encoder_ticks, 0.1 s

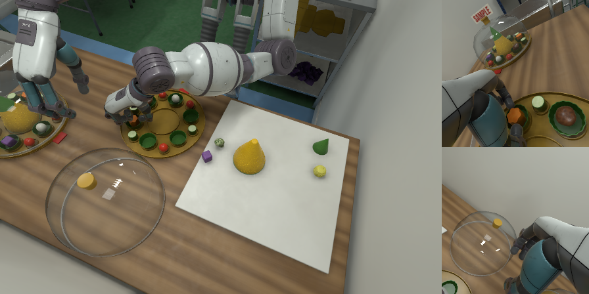R joints 89 28 -55 95 -140 88 -134, 840 -54 237, 0 0 -100, 100 9 0, 48, tips 21 24 153, 34 92 155, 9 92 154. L joints 61 15 -36 92 49 -78 -23, 736 -40 24, 0 0 -100, -45 89 0, 21, tips 25 -29 134, 25 -84 135, 9 -56 79. Torso joints 464. Base. Camera 1049 360 624, -47 -15 -87, -35 94 3
3065,2365,1422,3135,456,3046,522,48,21,24,153,34,92,155,9,92,154,2738,2222,1641,3096,2609,1156,1781,21,25,-29,134,25,-84,135,9,-56,79,464,0,0,2048

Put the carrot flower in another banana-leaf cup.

3065,2365,1422,3134,456,3046,522,48,22,24,153,34,92,154,9,92,155,2739,2222,1641,3096,2609,1154,1782,21,25,-29,133,25,-88,135,9,-55,82,464,0,0,2048
